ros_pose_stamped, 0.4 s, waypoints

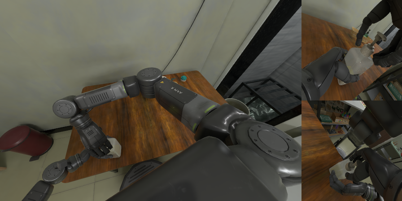R 289 79 170, -1 0 -100, -97 -26 1, 44, tips 15 18 124, 21 76 125, 4 76 125, -12 77 121, -28 79 109. L 289 78 80, -39 -82 -42, -90 43 0, 60, tips 15 -7 125, 21 -83 126, 4 -83 125, -12 -82 122, -27 -81 109. Base. Head -28 50. Camera 69 -33 657, 55 -30 -78, -47 -88 1
right_pose: {position: {x: 0.2885, y: 0.0792, z: 0.1698}, orientation: {x: 0.794, y: -0.608, z: -0.005, w: 0.001}}
right_gripper: {position: 0.0436}
right_thumb: {thumb_x: 0.0150, thumb_y: 0.0176, thumb_z: 0.1243}
right_index: {index_x: 0.0208, index_y: 0.0760, index_z: 0.1255}
right_middle: {middle_x: 0.0044, middle_y: 0.0764, middle_z: 0.1252}
right_ring: {ring_x: -0.0123, ring_y: 0.0773, ring_z: 0.1213}
right_little: {little_x: -0.0276, little_y: 0.0788, little_z: 0.1092}
left_pose: {position: {x: 0.2891, y: 0.0776, z: 0.0802}, orientation: {x: 0.450, y: -0.712, z: 0.290, w: 0.454}}
left_gripper: {position: 0.0604}
left_thumb: {thumb_x: 0.0146, thumb_y: -0.0073, thumb_z: 0.1247}
left_index: {index_x: 0.0206, index_y: -0.0827, index_z: 0.1256}
left_middle: {middle_x: 0.0040, middle_y: -0.0827, middle_z: 0.1253}
left_ring: {ring_x: -0.0124, ring_y: -0.0820, ring_z: 0.1219}
left_little: {little_x: -0.0271, little_y: -0.0808, little_z: 0.1094}
base: {forward: 0.0000, left: 0.0000, turn_left: 0.000}
head: {pan: -0.488, tilt: 0.871}

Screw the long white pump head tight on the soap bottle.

right_pose: {position: {x: 0.2887, y: 0.0786, z: 0.1696}, orientation: {x: 0.828, y: -0.560, z: -0.002, w: 0.001}}
right_gripper: {position: 0.0445}
right_thumb: {thumb_x: 0.0150, thumb_y: 0.0166, thumb_z: 0.1243}
right_index: {index_x: 0.0209, index_y: 0.0763, index_z: 0.1257}
right_middle: {middle_x: 0.0044, middle_y: 0.0763, middle_z: 0.1254}
right_ring: {ring_x: -0.0123, ring_y: 0.0769, ring_z: 0.1211}
right_little: {little_x: -0.0276, little_y: 0.0782, little_z: 0.1093}
left_pose: {position: {x: 0.2892, y: 0.0774, z: 0.0798}, orientation: {x: 0.451, y: -0.712, z: 0.289, w: 0.454}}
left_gripper: {position: 0.0454}
left_thumb: {thumb_x: 0.0151, thumb_y: -0.0384, thumb_z: 0.1205}
left_index: {index_x: 0.0196, index_y: -0.0653, index_z: 0.1236}
left_middle: {middle_x: 0.0041, middle_y: -0.0744, middle_z: 0.1239}
left_ring: {ring_x: -0.0122, ring_y: -0.0773, ring_z: 0.1208}
left_little: {little_x: -0.0272, little_y: -0.0810, little_z: 0.1094}
base: {forward: 0.0000, left: 0.0002, turn_left: 0.000}
